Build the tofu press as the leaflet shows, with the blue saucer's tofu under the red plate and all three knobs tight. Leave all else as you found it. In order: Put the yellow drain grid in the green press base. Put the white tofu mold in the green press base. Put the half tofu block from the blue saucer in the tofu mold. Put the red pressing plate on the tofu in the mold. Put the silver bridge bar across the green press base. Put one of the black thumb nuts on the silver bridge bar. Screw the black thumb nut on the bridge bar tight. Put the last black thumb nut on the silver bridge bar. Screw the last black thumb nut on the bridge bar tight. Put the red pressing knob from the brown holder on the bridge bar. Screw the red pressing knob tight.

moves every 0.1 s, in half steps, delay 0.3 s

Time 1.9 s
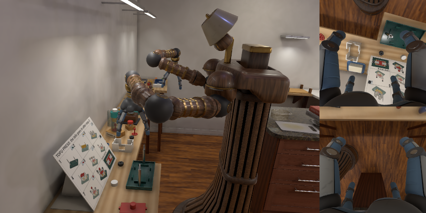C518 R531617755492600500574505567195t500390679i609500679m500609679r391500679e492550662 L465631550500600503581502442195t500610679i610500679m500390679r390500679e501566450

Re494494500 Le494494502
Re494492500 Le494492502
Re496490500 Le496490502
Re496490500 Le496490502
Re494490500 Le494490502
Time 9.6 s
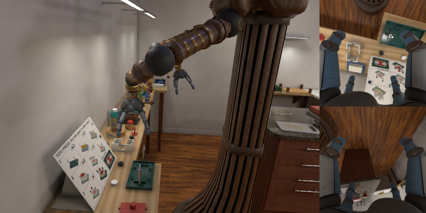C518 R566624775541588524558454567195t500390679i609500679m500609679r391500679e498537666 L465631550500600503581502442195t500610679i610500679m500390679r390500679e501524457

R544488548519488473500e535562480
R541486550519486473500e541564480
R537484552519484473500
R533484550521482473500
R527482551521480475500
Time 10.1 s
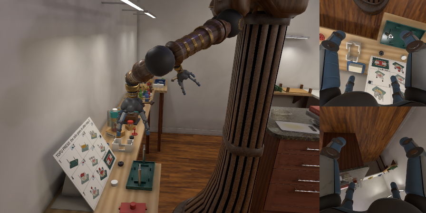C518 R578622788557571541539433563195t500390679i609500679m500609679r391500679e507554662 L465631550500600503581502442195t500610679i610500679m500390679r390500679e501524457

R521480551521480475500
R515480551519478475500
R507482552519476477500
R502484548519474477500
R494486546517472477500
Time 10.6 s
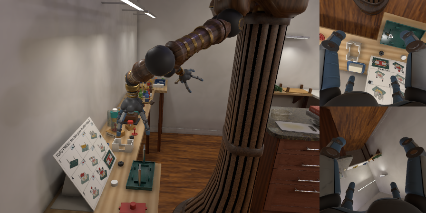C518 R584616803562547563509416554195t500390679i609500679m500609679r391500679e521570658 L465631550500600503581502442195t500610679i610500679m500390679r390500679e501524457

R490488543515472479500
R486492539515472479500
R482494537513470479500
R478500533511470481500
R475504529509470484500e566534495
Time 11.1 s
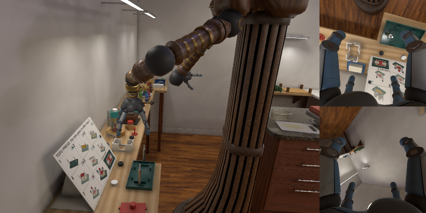C518 R581612818550522584477410537195t500390679i609500679m500609679r391500679e538584656 L465631550500600503581502442195t500610679i610500679m500390679r390500679e501524457

R473510523507470484500e566530497
R471512519507468484500e568528497
R473518515505470484500e568528499
R477522513503470484500e568524503
R474526509501470486500e566520503
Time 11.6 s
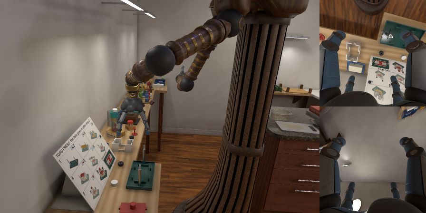C518 R572613825527509596454414521195t500390679i609500679m500609679r391500679e556593655 L465631550500600503581502442195t500610679i610500679m500390679r390500679e501524457

R478528505499472486500
R480532503497474486500
R482532501497476486500
R486534497495476488500
R490536494495478488500
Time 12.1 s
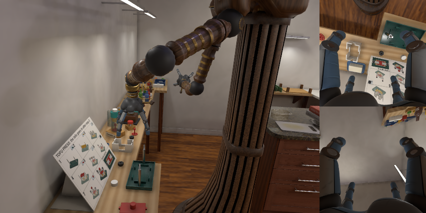C518 R565620827505506600440421508195t500390679i609500679m500609679r391500679e574598655 L465631550500600503581502442195t500610679i610500679m500390679r390500679e501524457

R492536494495480488500
R496536492494480490500
R498534492494482490500
R498532490496484490500
R502530490494486492500
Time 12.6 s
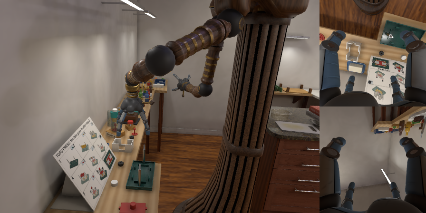C518 R560631826486511598431428499195t500390679i609500679m500609679r391500679e589600657 L465631550500600503581502442195t500610679i610500679m500390679r390500679e501524457

R502528492494488492500
R504524492496490492500e520500503
R504520492496490494500e532500506
R506516492496492496500
R506514494496494496500
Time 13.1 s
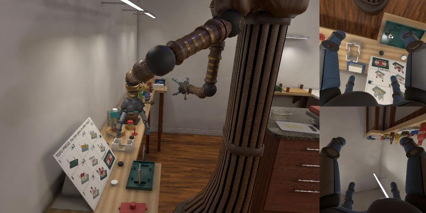C518 R559639824476517595425434493195t500390679i609500679m500609679r391500679e597600659 L465631550500600503581502442195t500610679i610500679m500390679r390500679e501524457

R506510496498496498500
R500506494498496498500
R504504496
hold
hold
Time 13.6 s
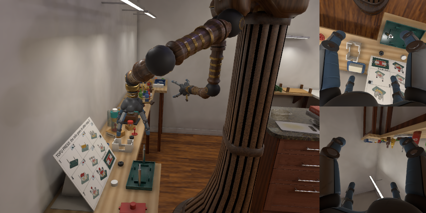C518 R560643823471521593424436491195t500390679i609500679m500609679r391500679e602600659 L465631550500600503581502442195t500610679i610500679m500390679r390500679e500524457

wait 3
Lt500501500i501500500m500499500r499500500
Lt500507496i507500497m500493497r493500497
Lt500516490i517500491m500483491r483500491
Lt500522484i523500486m500477486r477500486
Lt500519485i521500486m500479486r479500486
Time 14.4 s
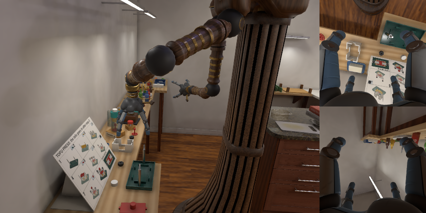C518 R560643823471521593424436491195t500390679i609500679m500609679r391500679e601600659 L465631550500600503581502442195t500612678i612500678m500388678r388500678e500524457

Lt500512490
Lt500504495
hold
hold
hold
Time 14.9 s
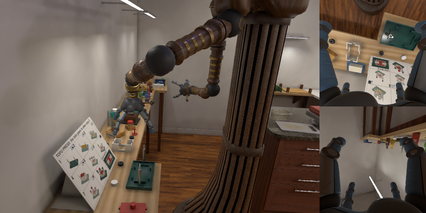C518 R560643823471521593424436491195t500390679i609500679m500609679r391500679e601600659 L465631550500600503581502442195t500637659i637500662m500363662r363500662e500524457

L504498504502498500500
L507500514504496500500
R502498498 L509500528508494498500e496506506
L512498539512490495500e494508510
L516498549516486495500e496510510
L519496561520484493500e496512510
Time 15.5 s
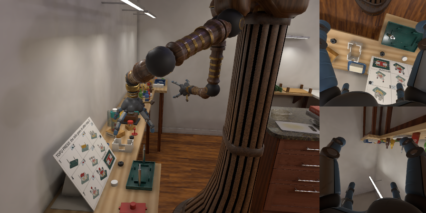C518 R560643823471521593424436491195t500390679i609500679m500609679r391500679e601600659 L466631554501600506583503444195t500636658i638500662m500362662r362500662e500525458

L524494573524482491500e497516512
L526490583527478489500e497520514
Re504500502 L529484593531474484500e499522516
L529478601533470482500e499524518
L531470609535468478500e499528520
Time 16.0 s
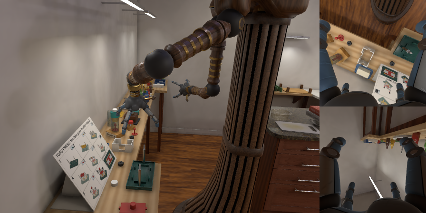C518 R560643823471521593424436491195t500390679i609500679m500609679r391500679e601600659 L471630573506597525592505460195t500636658i638500662m500362662r362500662e499529461

L534462612537466474500e499530520
L530452617539462470500e499530522
L528442619540460466500e501532524
L526434617542458462500e503534524
L524426613544458456500e505536526
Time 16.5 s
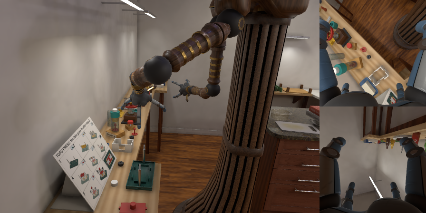C518 R560643823471521593424436491195t500390679i609500679m500609679r391500679e602600659 L479621604513581557599491491195t500636658i638500662m500362662r362500662e498536467

L515418607544458452500e505538528
L509412602543458446500e505540530
L503406594545456442500e508542532
L492404584545456438500e512544531
L486406573545460436500e516548533
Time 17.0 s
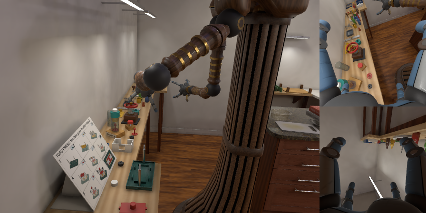C518 R560643823471521593424436491195t500390679i609500679m500609679r391500679e602600659 L484596639511544589579441519195t500636658i638500662m500362662r362500662e498544475

L477410561545460434500e518550535
L468414550543462430500e522554535
L462422538545464428500e526556537
L455432528544464428500e530558537
L453444516544466428500e530556537
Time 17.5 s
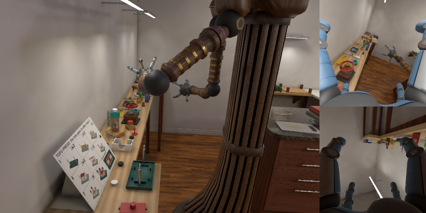C518 R560643823471521593424436491195t500390679i609500679m500609679r391500679e602600659 L477573656493508599527404510195t500636658i638500662m500362662r362500662e498552484

L448458505544466428500e526548537
L448472497543468430500e524542537
L449486490543468430500e522538537
L453498484541468432500e520536535
L457510478541470436500e520534533
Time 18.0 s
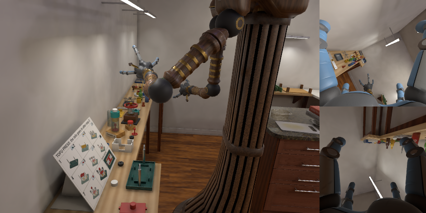C518 R560643823471521593424436491195t500390679i609500679m500609679r391500679e602600659 L462559660460486591462413470195t500636658i638500662m500362662r362500662e503563493

L461522474539470440500e518530533
L467530474535470444500e518526533
L477538473533472446500e518524531
L483542471532472450500e517522529
L489544471530472454500e515520527
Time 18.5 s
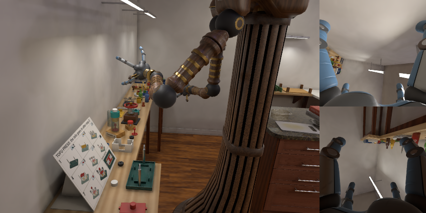C518 R560643823471521593424436491195t500390679i609500679m500609679r391500679e602600659 L448565654427491568437470429195t500636658i638500662m500362662r362500662e508571501

L495546470526474457500e513518525
L499546472522476461500e513518523
L503542474520476467500e511514521
L507540478519478471500e511512521
L509536480515482475500e509510518
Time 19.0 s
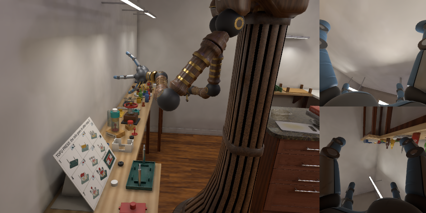C518 R560643823471521593424436491195t500390679i609500679m500609679r391500679e602600659 L445578646413509549452515413195t500636658i638500662m500362662r362500662e513577507

L509532482511484477500e507508514
L509524484509486482500e507508514
L507518486507490488500e504506510
L506514490506492490500e502504508
L506508492e500502508
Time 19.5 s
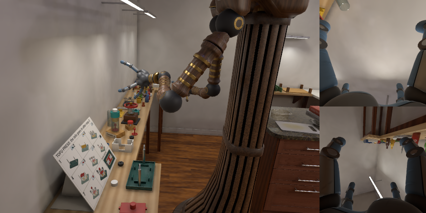C518 R560643823471521593424436491195t500390679i609500679m500609679r391500679e602600659 L447588641410522538471534411195t500636658i638500662m500362662r362500662e516579511

L504502496502498498500e500500504
hold
hold
hold
hold
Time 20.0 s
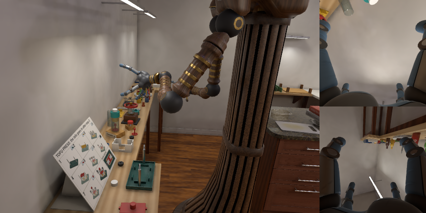C518 R560643823471521593424436491195t500390679i609500679m500609679r391500679e602600659 L447589640410525535475537411195t500636658i638500662m500362662r362500662e517580512

hold
L504496496
L506496494
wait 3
B501498500
B502493501
B503486502
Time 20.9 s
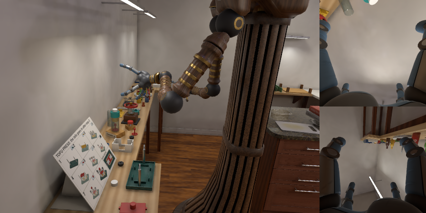C518 R560643823471521593424436491195t500390679i609500679m500609679r391500679e602600659 L448589640410525535475537411195t500636658i638500662m500362662r362500662e517580511

B505479503
B507473504
B509467505
B510461505
B511457506
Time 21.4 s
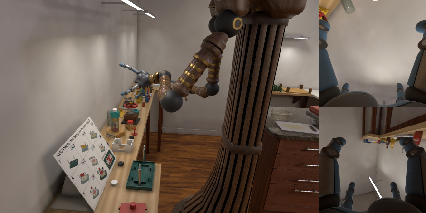C518 R557643831470521593424436490195t500390679i609500679m500609679r391500679e600600668 L446589647410525535476538411195t500636658i638500662m500362662r362500662e516580519

B512453506
B513449507
B514446507
B514444508
B515443508
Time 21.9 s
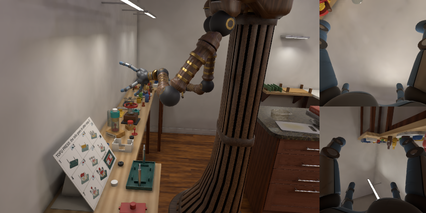C518 R549643855468521592424436488195t500390679i609500679m500609679r391500679e596600693 L442589669409525533478537410195t500636658i638500662m500362662r362500662e515580542

B515442508
B515442508
B514442508
B514444508
B514446507
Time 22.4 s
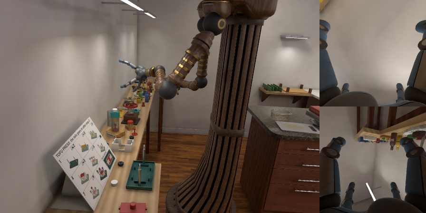C518 R537643886465521591424436486195t500390679i609500679m500609679r391500679e589600725 L436589696408525530481537409195t500636658i638500662m500362662r362500662e513580572

B513450507
B512454506
B511458506
B510462505
B508468505
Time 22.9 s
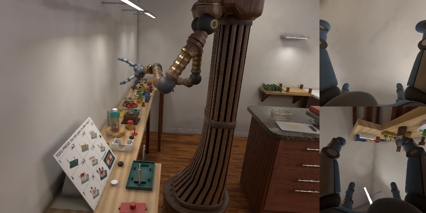C518 R525644914463522590425436484195t500390679i609500679m500609679r391500679e582600754 L430589721407525527483537409195t500636658i638500662m500362662r362500662e511580598

B506474504
B505480503
B504487501
B502494500
hold
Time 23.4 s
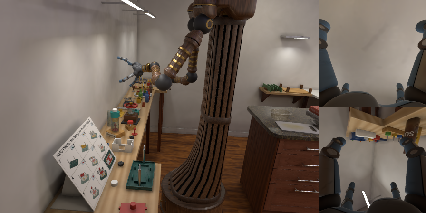C518 R518644929461521590425436483195t500390679i609500679m500609679r391500679e578600770 L426589735407525526485537408195t500636658i638500662m500362662r362500662e509580614

hold
hold
hold
hold
hold
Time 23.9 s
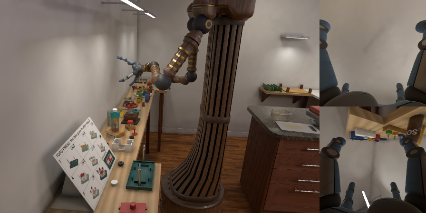C518 R518643930461521590425436483195t500390679i609500679m500609679r391500679e577600772 L426589736407525526485537409195t500636658i638500662m500362662r362500662e508580615

hold
hold
hold
R501494490t500503500i497500500m500497500r503500500e494500496 L502500496502498500500t500497504i496500502m500504502r504500502
R499492488498500498500t500509500i491500500m500491500r509500500e492502492 L502502498504498498500t500491508i490500505m500510505r510500505
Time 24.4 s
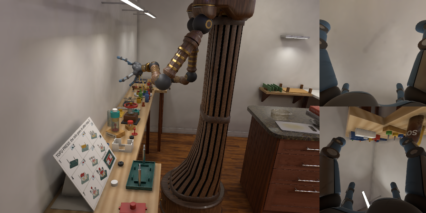C518 R518643930461521590425436483195t500390679i609500679m500609679r391500679e577600772 L426589736407525526485537408195t500636658i638500662m500362662r362500662e508580616

R501490490t500512500i488500500m500488500r512500500 L504502500506498498500t500489511i487500508m500513508r513500508
R499488490496498498500t500510500i489500500m500489500r511500500 L504502500508498498500t500500499i499500500m500501500r501500500
R499488490496498498500t500507500i489500500m500489500r511500500 L504502500508496498500t500494503i490500505m500510505r510500505
R499488490498500496500t500505500i489500500m500489500r511500500 L502502500508496498500t500497502i496500503m500504503r504500503
R497490488498500496500t500505500i489500500m500489500r511500500 L502502500508498498500t500498503i496500503m500504503r504500503
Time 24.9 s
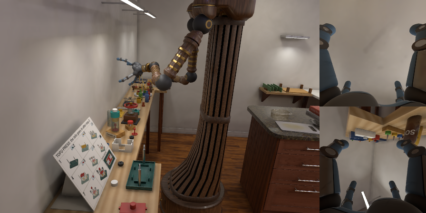C518 R517642929461524589424437484174t500403679i597500679m500597679r403500679e577600770 L426590737407525525487541410195t500628667i628500668m500372668r372500668e510581617

R499490488496498498500t500506500i489500500m500489500r511500500 L502502498506498498500t500498503
R497486486496498498500t500508500i489500500m500489500r511500500 L502504498508496496500t500495503i490500505m500510505r510500505
R491478475492498494500t500508500i489500500m500489500r511500500 L504508502516492495500t500488505i480500508m500520508r520500508
R486470467489498489500t500509500i489500500m500489500r511500500 L504514504524490493500t500500499i502500499m500498499r498500499
R482462459487496485500t500509500i489500500m500489500r511500500 L506516506528488494500t500504498i509500496m500491496r491500496
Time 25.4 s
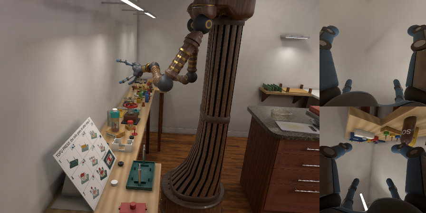C518 R516640926461528588422439485147t500413679i580500679m500580679r420500679e578600768 L426591737406526524491548413195t500623671i622500671m500378671r378500671e513584619

R481458451485494485500t500509500i488500500m500488500r512500500 L504516506530486494500
R479458447485494485500t500509500i488500500m500488500r512500500 L506516506530486494500
R477462447485494485500t500509500i488500500m500488500r512500500 L504516504530488494500
R473468444487492487500t500511500i487500500m500487500r513500500 L504516506530488494500e524514527
R471474440489490489500t500512500i488500500m500488500r512500500 L504516506530486494500
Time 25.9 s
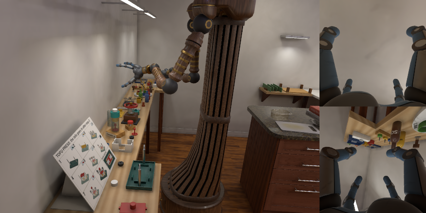C518 R511631914463543582415448489115t500427679i562500679m500562679r438500679e584600763 L426596739405526519504570428195t500623670i623500671m500377671r377500671e523590626

R472480436491488489500t500512500i494500500m500494500r506500500 L504518506528486494500
R472482434492486492500t500513500i496500500m500496500r504500500 L504516506528488496500
R470486432494486494500t500502499i496500499m500496499r504500499 L504514506530486496500
R470490430496486494500t500507497i487500496m500487496r513500496 L504516504530486496500
R468492430496486496500t500505500i499500500m500499500r501500500 L504518506530488496500
